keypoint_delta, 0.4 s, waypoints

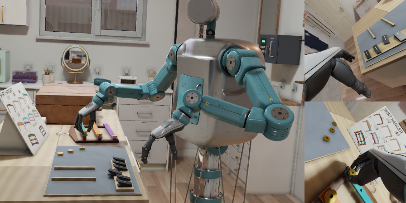R -302 465 1992, -6 100 7, -87 -2 -48, 22, tips 14 29 125, 24 64 125, 6 66 125. L 49 404 1374, 0 100 0, 91 0 41, 96, tips 15 12 123, 21 -106 124, 4 -106 125. Base. Camera 530, 1 15 99, 100 -5 0

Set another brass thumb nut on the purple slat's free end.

R496465486514500506490500494t501493500i500507500m500505500 L500500500 B500500500
